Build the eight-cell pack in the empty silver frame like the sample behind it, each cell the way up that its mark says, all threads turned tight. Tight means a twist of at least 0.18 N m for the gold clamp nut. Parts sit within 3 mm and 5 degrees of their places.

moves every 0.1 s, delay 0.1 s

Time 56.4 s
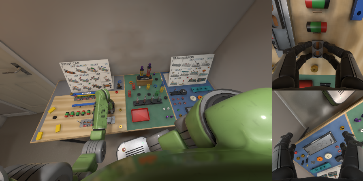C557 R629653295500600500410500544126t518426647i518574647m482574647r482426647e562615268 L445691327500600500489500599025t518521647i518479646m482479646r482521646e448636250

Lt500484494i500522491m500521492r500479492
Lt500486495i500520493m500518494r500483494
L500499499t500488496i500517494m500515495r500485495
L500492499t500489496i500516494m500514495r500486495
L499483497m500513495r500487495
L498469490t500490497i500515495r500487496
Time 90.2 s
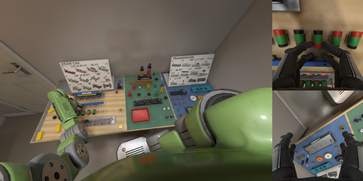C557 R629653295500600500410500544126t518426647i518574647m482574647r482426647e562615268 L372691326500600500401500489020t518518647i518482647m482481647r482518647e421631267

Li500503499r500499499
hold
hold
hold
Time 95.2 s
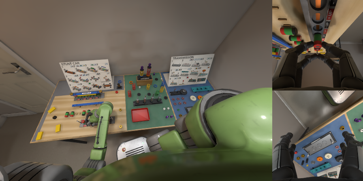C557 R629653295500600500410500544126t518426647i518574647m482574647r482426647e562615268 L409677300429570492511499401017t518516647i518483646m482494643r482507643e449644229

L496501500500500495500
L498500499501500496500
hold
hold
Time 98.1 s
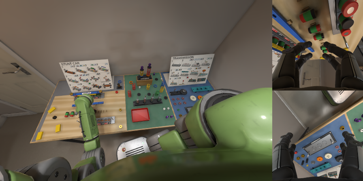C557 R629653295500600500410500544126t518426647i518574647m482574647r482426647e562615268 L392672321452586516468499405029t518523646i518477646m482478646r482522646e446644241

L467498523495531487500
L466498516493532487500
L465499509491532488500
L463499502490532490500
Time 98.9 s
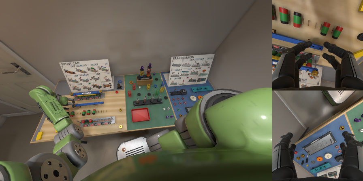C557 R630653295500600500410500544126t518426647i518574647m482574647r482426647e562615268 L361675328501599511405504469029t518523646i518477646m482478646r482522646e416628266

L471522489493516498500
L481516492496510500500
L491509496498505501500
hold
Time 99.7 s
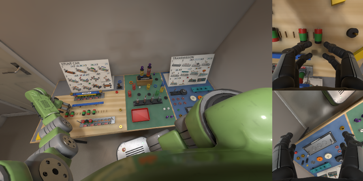C557 R630653295500600500410500544126t518426647i518574647m482574647r482426647e562615268 L350684324505600501401505490029t518523646i518477646m482478646r482522646e404619272

L500503499
L500508498
L501511498
L501513499
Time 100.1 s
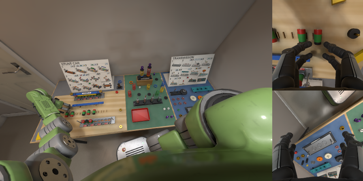C557 R630653295500600500410500544126t518426647i518574647m482574647r482426647e562615268 L350687323505600500401505490029t518523646i518477646m482478646r482522646e404619272

L501510500
L501506500
hold
hold
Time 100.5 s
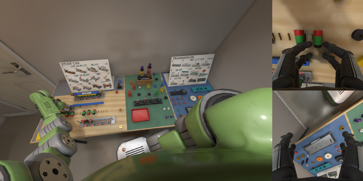C557 R630653295500600500410500544126t518426647i518574647m482574647r482426647e562615268 L350691324505600500401505490029t518523646i518477646m482478646r482522646e404619272

L500499499t500498500i500501500m500502500r500498500
Lt500496500i500504500m500505500r500496500
hold
Lt500496500m500505500r500496500
Lt500496500i500504500m500505500r500496500
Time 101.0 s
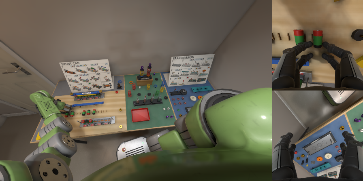C557 R630653295500600500410500544126t518426647i518574647m482574647r482426647e562615268 L350691324505600501401505490023t518519646i518480646m482481646r482519646e404619272

Lt500496500r500496500
Lt500500499i500501500m500501500r500499500
Lt500501500r500501500
hold
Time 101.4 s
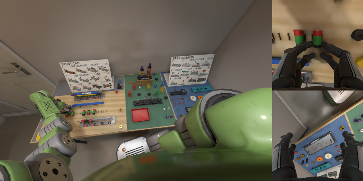C557 R630653295500600500410500544126t518426647i518574647m482574647r482426647e562615268 L350691324505600501401505490020t518517647i518481647m482485646r482515646e404619272

Lt500498500m500501500r500501500
Li500501500r500499500
Lr500499500
Lt500499500i500502500
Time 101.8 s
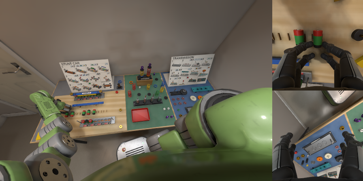C557 R630653295500600500410500544126t518426647i518574647m482574647r482426647e562615268 L350691324505600501401505490020t518518647i518481646m482485646r482517646e404619272

L501495497
L501490496
L501488495i500502499
L501488494
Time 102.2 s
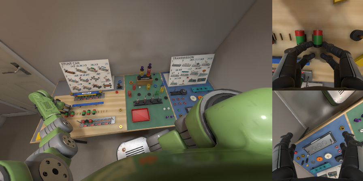C557 R630653295500600500410500544126t518426647i518574647m482574647r482426647e562615268 L350689323505600501401505490020t518518647i518481647m482486646r482516646e404620271

L501491492
L501492492
L501496494
hold
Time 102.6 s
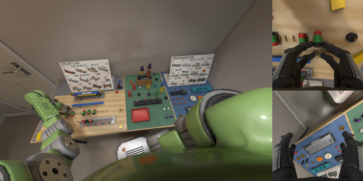C557 R630653295500600500410500544126t518426647i518574647m482574647r482426647e562615268 L350685320505600501401505490020t518518647i518481646m482486646r482516646e405622269

hold
hold
hold
hold
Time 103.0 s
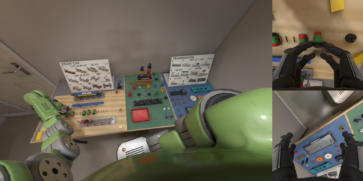C557 R630653295500600500410500544126t518426647i518574647m482574647r482426647e562615268 L350685320505600501401505490020t518518647i518482646m482486646r482516646e405622269

L502499499i500501500
hold
hold
Lt500498500i500502500r500499500
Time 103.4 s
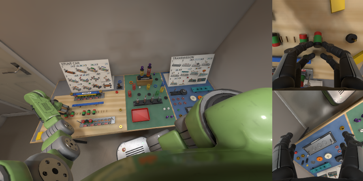C557 R630653295500600500410500544126t518426647i518574647m482574647r482426647e562615268 L350685320505600501401505490020t518518647i518481647m482486646r482516646e406622269

hold
Lt500497499i500505499m500503499r500497499
Lt500496498i500507497m500504498r500496498
L500498499t500495498i500508497m500505498r500495498
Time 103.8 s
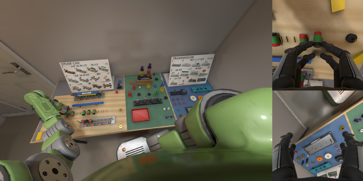C557 R630653295500600500410500544126t518426647i518574647m482574647r482426647e562615268 L350685320505600501401505490019t518517647i518481647m482486646r482515646e406622269

Lm500504499r500496499
L501497500
L506492501501498500500
L512485502503495501500
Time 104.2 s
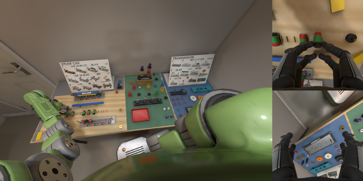C557 R630653295500600500410500544126t518426647i518574647m482574647r482426647e562615268 L350684320505600501401505490018t518517647i518483646m482491645r482510644e406622269

L522472506505491501500
L533462509507487502500t500494498r500499500
L541456512510483503500t500493498i500509498m500502499r500498500
L546457513512479504500t500492498i500510497m500503499r500497499
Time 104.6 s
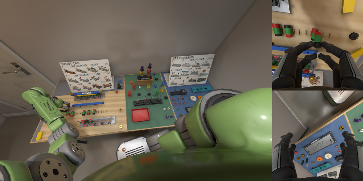C557 R630653295500600500410500544126t518426647i518574647m482574647r482426647e562615268 L360673323502600509403504477018t518517647i518483646m482492645r482509644e414626266

L547466511512477505500t500492497i500512496m500505498r500496498
L545478508512476506500t500491497i500513495m500505498r500495498
L541490504512475508500t500491496i500515494m500505497r500495497
L539498499511475509500r500495498
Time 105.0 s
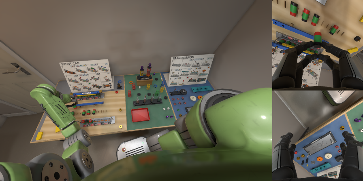C557 R629653295500600500410500544126t518426647i518574647m482574647r482426647e562615268 L378658328487596525415502447017t518516647i518482647m482494644r482507644e428634259

L537500492510475510500
L535501484509474511500i500514495
L533501477508474512500
L532501472507475513500
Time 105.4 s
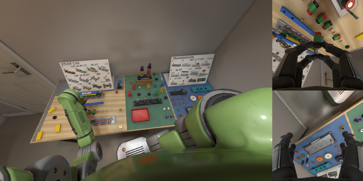C557 R629653295500600500410500544126t518426647i518574647m482574647r482426647e562615268 L394658326461587529442501419017t518516646i518483646m482494643r482507643e444642245

L532504466505477513500
L532509463504478512500
L528518466503480511500
L524526471501484509500
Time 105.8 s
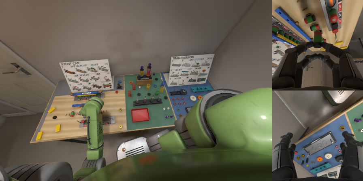C557 R629653295500600500410500544126t518426647i518574647m482574647r482426647e562615268 L408659311436574518473501404017t518516646i518483646m482494643r482507643e449643229

L517531478500489505500
L511531486500493503500
L505524493499496501500t500492497i500512496m500503499r500498499
L501515497t500493498i500511497m500501500r500499500
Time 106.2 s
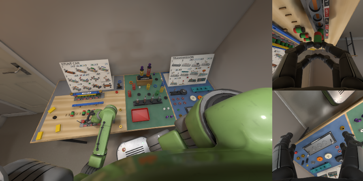C557 R629653295500600500410500544126t518426647i518574647m482574647r482426647e562615268 L416671302426567508491501400017t518516646i518483646m482494643r482507643e447644223

L500507499t500492497i500512496m500503499r500498499
Lt500495498i500508497m500499500r500501500
Lt500496499i500507498m500498501r500502501
hold
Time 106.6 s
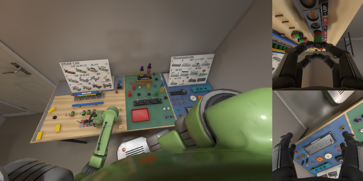C557 R629653295500600500410500544126t518426647i518574647m482574647r482426647e562615268 L417675301426567506492500400017t518516647i518483647m482494644r482508644e447644223

hold
Lt500495498
L498500500
hold
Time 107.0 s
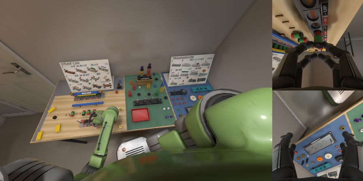C557 R629653295500600500410500544126t518426647i518574647m482574647r482426647e562615268 L417675301426567506492500400018t518517647i518483647m482492644r482509645e447644223

hold
hold
L499501499501500500500
L499503499
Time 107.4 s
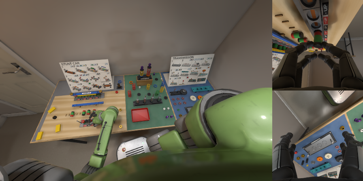C557 R629653295500600500410500544126t518426647i518574647m482574647r482426647e562615268 L416675301426567506492500400018t518516647i518482647m482492644r482509645e447644223

L499504499501500501500
L500503499
L500502499500500500500
L500502499
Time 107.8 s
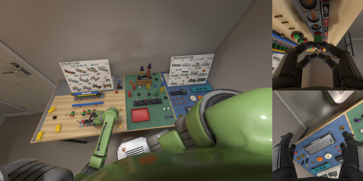C557 R629653295500600500410500544126t518426647i518574647m482574647r482426647e562615268 L416676301425566507492501400018t518516647i518482647m482492644r482509645e447644222

L500502499
L500502499500500499500
L498502500500500497500
L496502500500500495500
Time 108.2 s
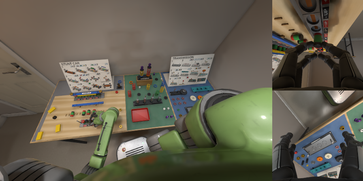C557 R629653295500600500410500544126t518426647i518574647m482574647r482426647e562615268 L416677301426567507492501400018t518516647i518482647m482492644r482509645e447644222

hold
hold
hold
hold
hold
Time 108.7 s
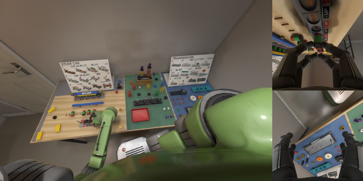C557 R629653295500600500410500544126t518426647i518574647m482574647r482426647e562615268 L416678301429570507492501400018t518516647i518482647m482492644r482509645e447644222

L499501499500500499500
hold
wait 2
Lt500498499i500504499
Lt500501500i500501500
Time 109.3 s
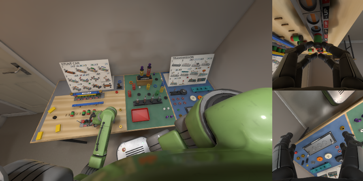C557 R629653295500600500410500544126t518426647i518574647m482574647r482426647e562615268 L416678301429570507492501400017t518516647i518482647m482492644r482509645e447644222

Li500499500m500499500r500501500
Lt500501500i500498500m500498500r500502500
Lt500502500i500497500m500497500r500503500
Lt500503500i500497500m500496500r500504500
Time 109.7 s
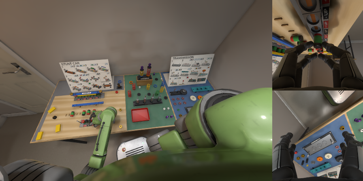C557 R629653295500600500410500544126t518426647i518574647m482574647r482426647e562615268 L416678301429570506492501400020t518518647i518481647m482491644r482510645e447644222

Lt500505500i500496500m500490501r500509501
Lt500503500m500489502r500509502
Li500499500r500508502
Lm500495501r500505501
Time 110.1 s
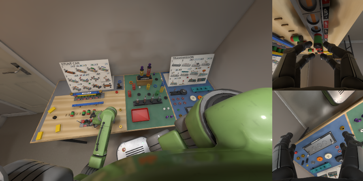C557 R629653295500600500410500544126t518426647i518574647m482574647r482426647e562615268 L416678301429570506492501400028t518522647i518478647m482483645r482517645e447644222

Lm500497501
hold
Lr500501500
hold
L499496499500501500500
